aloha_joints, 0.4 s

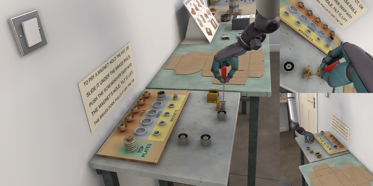R joints 12 44 -24 128 -50 -46 23, 436 -147 115, 9 -4 -99, 99 9 9, 4, tips 17 38 123, 24 54 124, 6 60 125, -10 43 56, -22 42 51. Torso joints 788. Base. Camera 242 772 554, 46 -77 -44, -88 -44 -15
[0.204, 0.772, -0.417, 2.242, -0.866, -0.796, 0.399, 0.04, 0.017, 0.038, 0.123, 0.024, 0.054, 0.124, 0.006, 0.060, 0.125, -0.010, 0.043, 0.056, -0.022, 0.042, 0.051, 0.788, 0.000, 0.000, 0.000]

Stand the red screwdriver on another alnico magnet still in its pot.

[0.119, 0.668, -0.404, 2.304, -0.817, -0.719, 0.409, 0.00, 0.014, 0.046, 0.120, 0.023, 0.053, 0.124, 0.006, 0.051, 0.121, -0.011, 0.043, 0.055, -0.022, 0.042, 0.051, 0.788, 0.000, 0.000, 0.000]
